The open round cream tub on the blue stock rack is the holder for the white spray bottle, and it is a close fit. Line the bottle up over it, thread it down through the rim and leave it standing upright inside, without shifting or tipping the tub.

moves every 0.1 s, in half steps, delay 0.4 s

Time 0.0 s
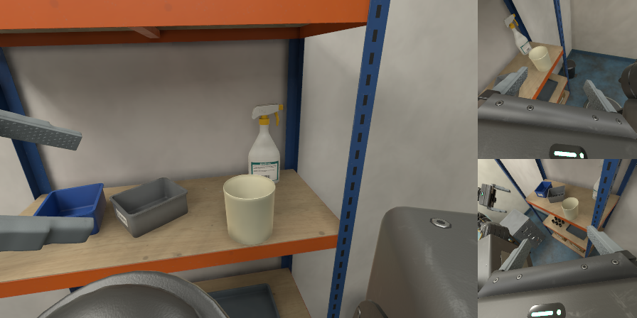C522 R575498314428555543555507583110e682483266 L460526305566547559545538419110e398552238

hold
L501500506
L504502516500500498494
L508506535
L511508557501498496494
L515512581501498494500
L519514598502496489494
L523518610502496489500
L526518611501494487494
L528520611501494487500e491484568
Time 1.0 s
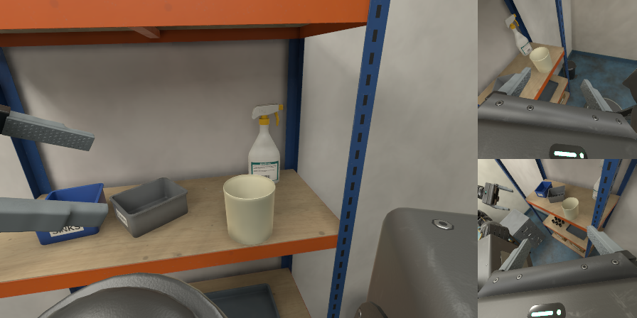C522 R575498314428555543555507583110e682483266 L461527311567546559546537419098e396552242

L528518611501494487494
L530518610501496487500
L530520610501496487494
L532522612501494485500
L534522609501494485495
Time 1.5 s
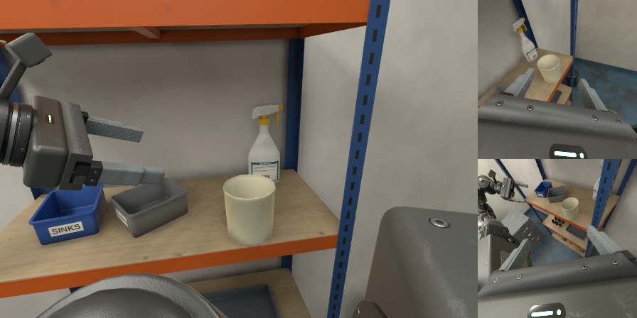C522 R575498314428555543555507583110e682483266 L467531336569540561551533421086e394549257

L535522609503494485500
L535522609503494485495
L535524609502492483500
L537524608500492484495
L539524608502494483500
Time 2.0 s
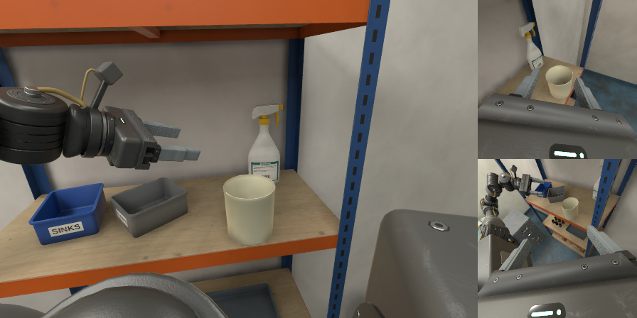C522 R575498314428555543555507583110e682483266 L474536362571532563557527422069e393543273

L539524608502494483496
L541526607502494481500
Re500498500 L541524605502492481495e540482593
L543524605502492481500
L543522607502492481496
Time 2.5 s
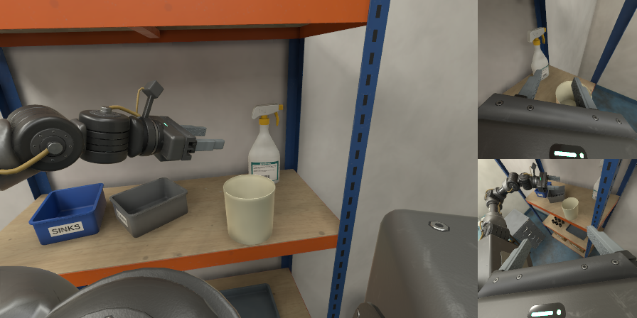C522 R575498314428555543555507583110e682483266 L483541387571523566563520425059e396536291

L545528605502494481500
L544526603502494481497
L543524595502494483500
L538520584500494484500
L529516563501494487500e552512556
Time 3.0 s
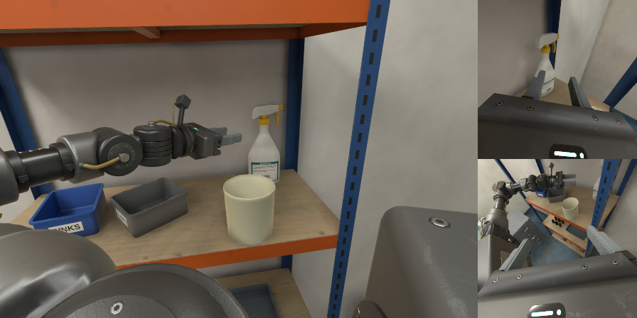C522 R575498314428555543555507583110e682483266 L493547412571512570569511428046e406533313

L520510543500496492500e535508535
L509504522501498496500e521506520
Le508508506
hold
hold
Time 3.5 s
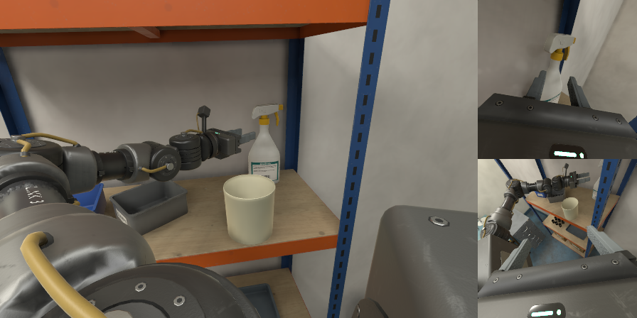C522 R575498314428555543555507583110e682483266 L503553434569502573573501431043e421537332

hold
L508500506
L514498515
L527498529
L534498539
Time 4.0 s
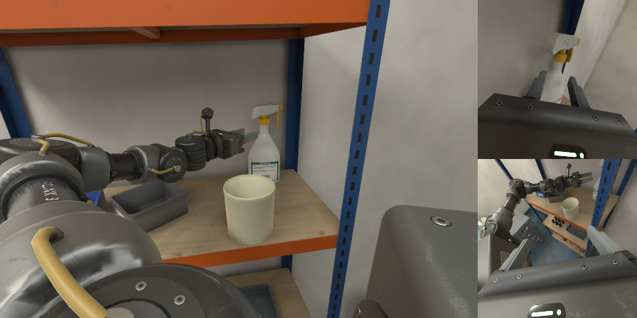C522 R575498314428555543555507583110e682483266 L504554436568500573573500432043e423537334

L539498542
L536498541
L535500535
L532500532
L525500527
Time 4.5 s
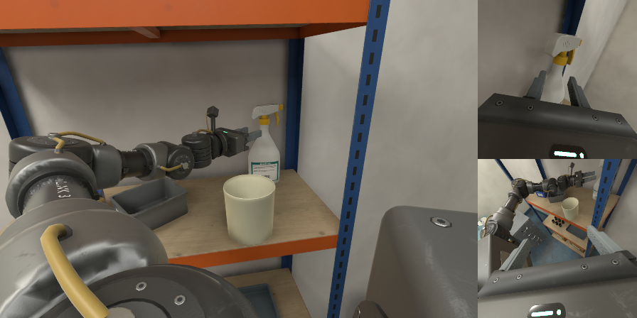C522 R575498314428555543555507583110e682483266 L508554441568500573573500432043e428538338

L519500520
hold
hold
L500498500
L500498500500500500460
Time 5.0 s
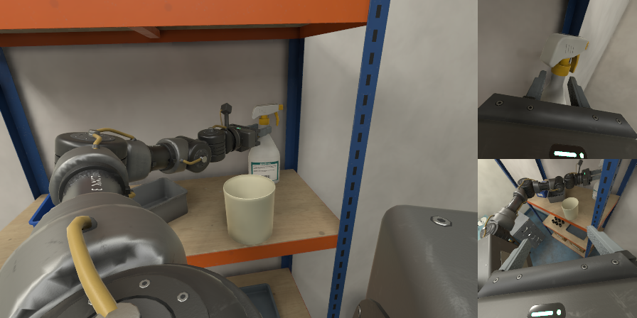C522 R575498314428555543555507583110e682483266 L516554450568500573573500432043e438539345

L500498500500500500460
L500498500500500500460
L500500500500500500463
hold
hold
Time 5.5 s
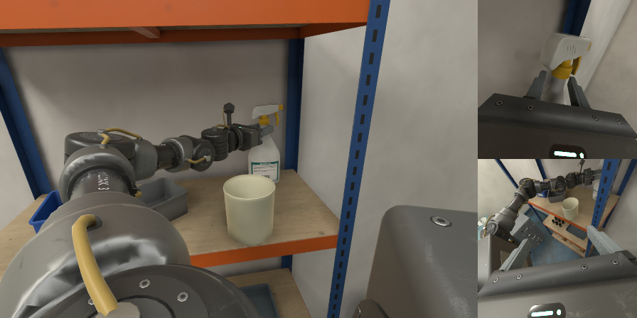C522 R575498314428555543555507583110e682483266 L517554451568500573573500432043e440539346

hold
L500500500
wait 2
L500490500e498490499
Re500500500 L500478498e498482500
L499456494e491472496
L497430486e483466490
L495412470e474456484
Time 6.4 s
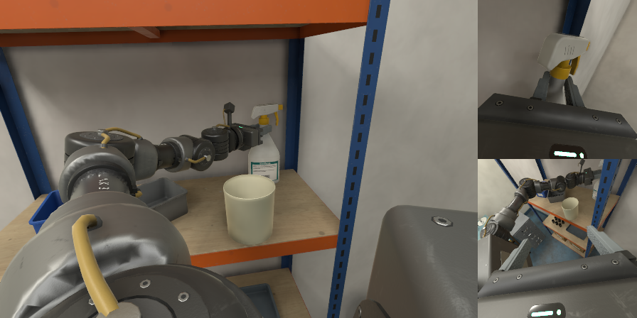C522 R575498314428555543555507583110e682483266 L517554451568501573573501432029e440539346

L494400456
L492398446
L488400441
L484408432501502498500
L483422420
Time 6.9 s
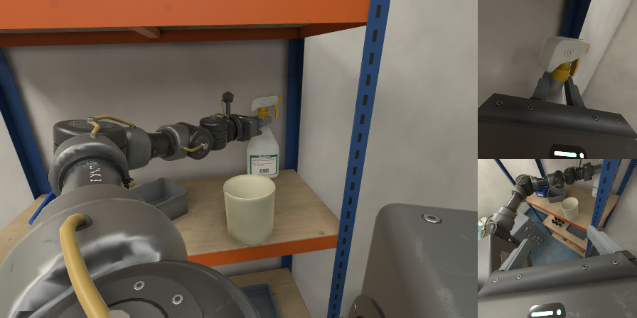C522 R575498315428555543555507583110e682483266 L517544450568501573573500432030e437533344

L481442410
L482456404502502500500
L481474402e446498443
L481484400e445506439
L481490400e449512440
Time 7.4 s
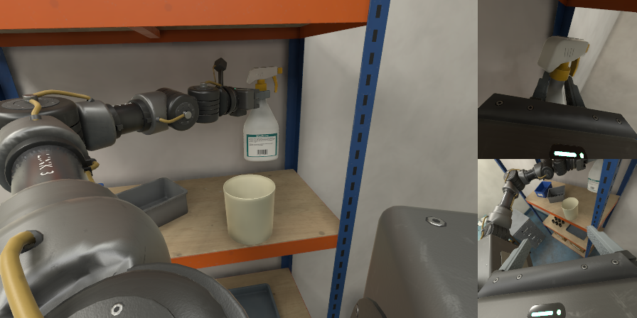C522 R575498314428555543555507583110e682483266 L514524435568501573573499432030e426523335

L479494400e451518438
L479494400502502500500e455518437
L481496400
L483496408
L485498417
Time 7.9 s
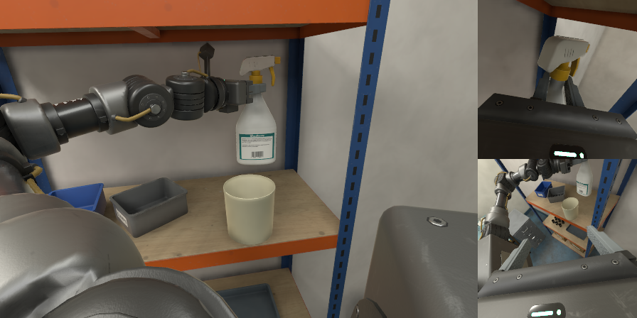C522 R575498314428555543555507583110e682483266 L509518413569501573573500431029e413523321

L488496441
L493498463501502498500
L498496482
hold
hold
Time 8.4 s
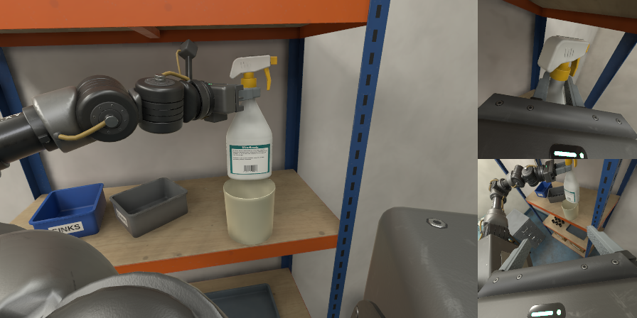C522 R575498314428555543555507583110e682483266 L504518390569501572572500431029e403528307

hold
hold
hold
hold
L501494496
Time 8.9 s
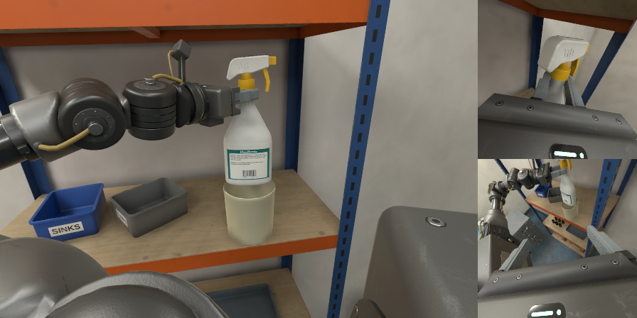C522 R575498314428555543555507583110e682483266 L503518385570501572572500430029e401530303

L501494496502500500500
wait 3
L501502498
L503512497
L503522497
L501526496
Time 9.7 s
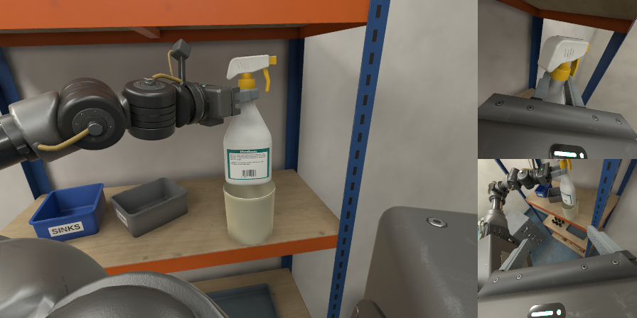C522 R575498314428555543555507583110e682483266 L503518385570500572572500430029e401530303

L499528496
L499530496
L501538498
L501544498
L501556498
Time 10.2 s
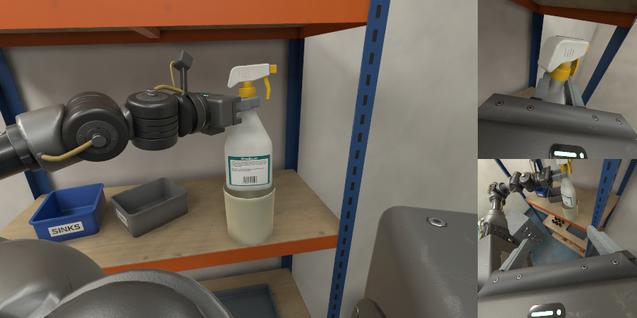C522 R575498314428555543555507583110e682483266 L503522385570500572572500430029e401531303

L500560498
L499562496
L499556496
L501546496
L501532498
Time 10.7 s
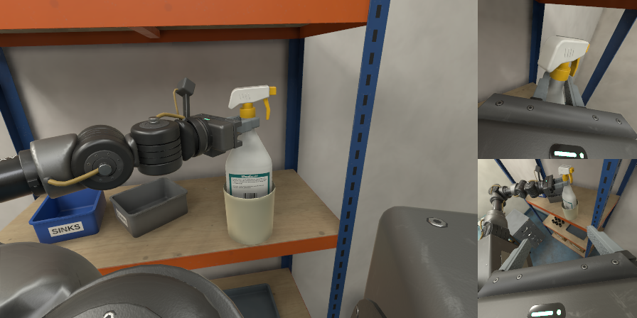C522 R575498314428555543555507583110e682483266 L503534385570500572572500430029e400534302

L501522498
L501518498
L501516498
L501516498
L501514498
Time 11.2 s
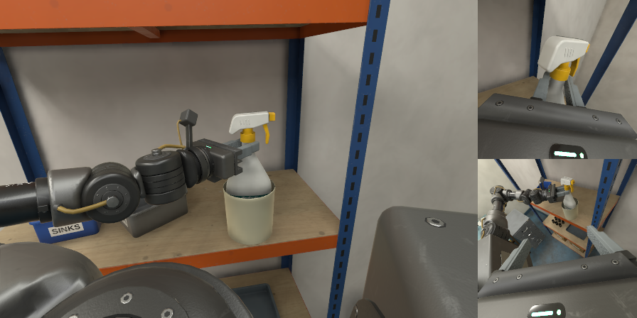C522 R575498314428555543555507583110e682483266 L503546385570500572572500430029e401536302

L501514496
hold
L501508498
hold
hold
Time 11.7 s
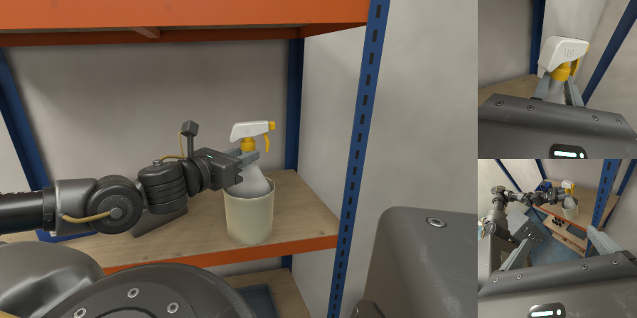C522 R575498314428555543555507583110e682483266 L503550385570500572572500430029e401537303

L502516501496500501510
L502520500498500500521
L502522500
hold
hold
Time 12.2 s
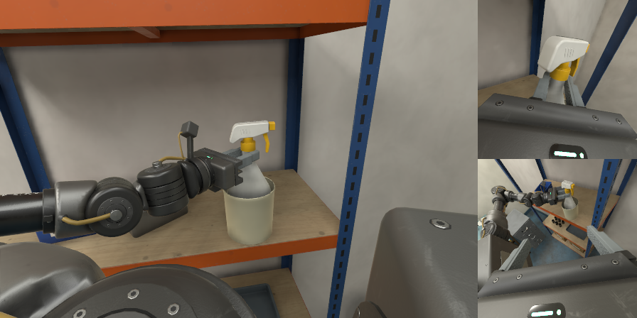C522 R575498314428555543555507583110e682483266 L503550385570499572572501430029e401537303

L498500499
L492500492
L484500483
L470500468
L457498455500500500510
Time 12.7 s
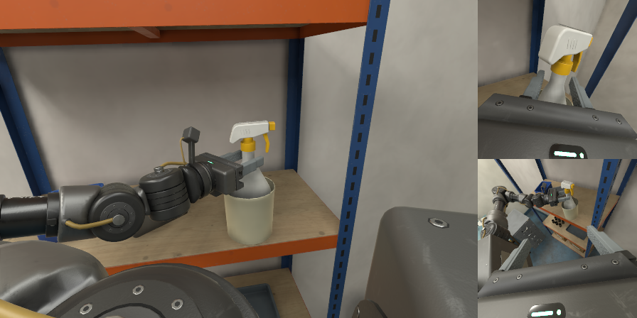C522 R575498314428555543555507583110e682483266 L503553385570500572572500430050e401538304

L446494445e472508406
L443490439500500500533e471514394
L443484439
L448484444500500500516
L462484460
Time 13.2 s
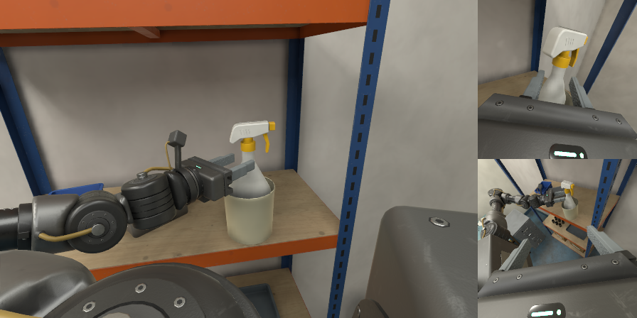C522 R575498314428555543555507583110e682483266 L497553378570500572572500430053e398538296

L476490475
L489494490
hold
hold
L500500500
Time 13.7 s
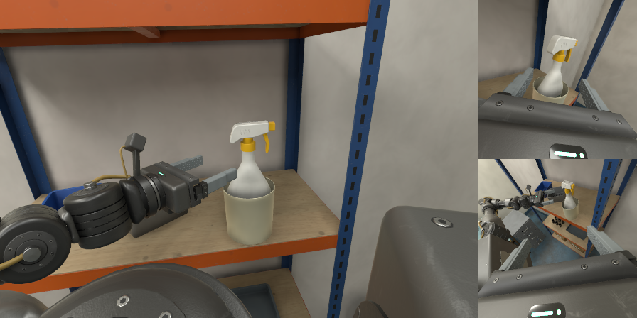C522 R575498314428555543555507583110e682483266 L485550366569500572572501431090e393541272

hold
hold
hold
L500500502
hold
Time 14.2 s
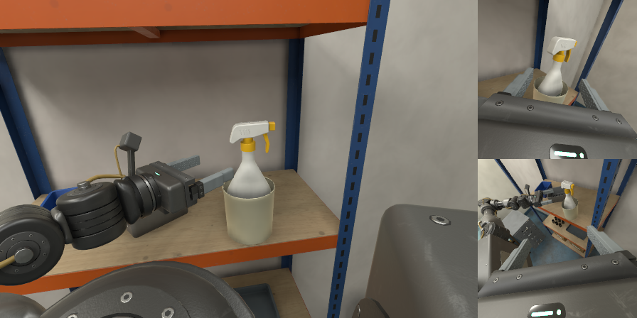C522 R575498314428555543555507583110e682483266 L484549365570500572572500430090e393541269

hold
hold
hold
hold
hold
hold
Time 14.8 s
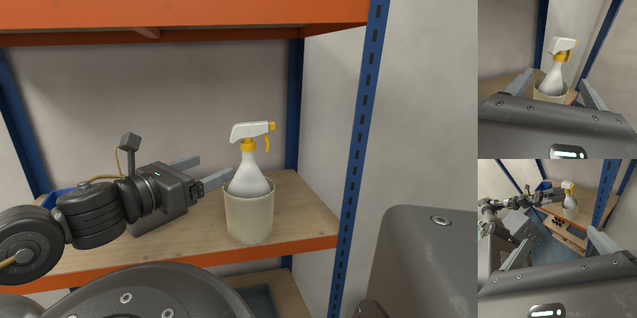C522 R575498314428555543555507583110e682483266 L484549365570500572572500430090e393541269

hold
hold
hold
hold
hold
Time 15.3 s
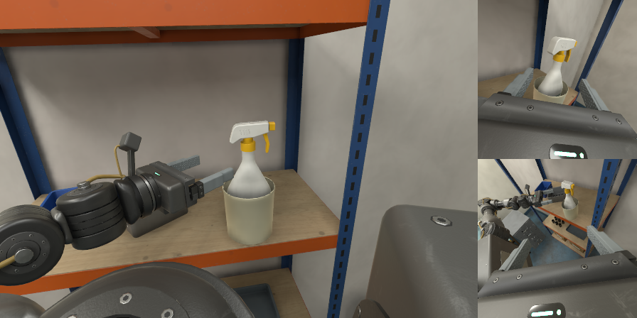C522 R575498314428555543555507583110e682483266 L484549365570500572572500430090e393541269

hold
hold
hold
hold
hold
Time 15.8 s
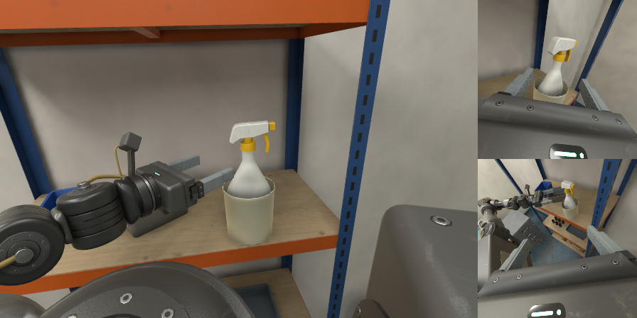C522 R575498314428555543555507583110e682483266 L484549365570500572572500430090e393541269

done
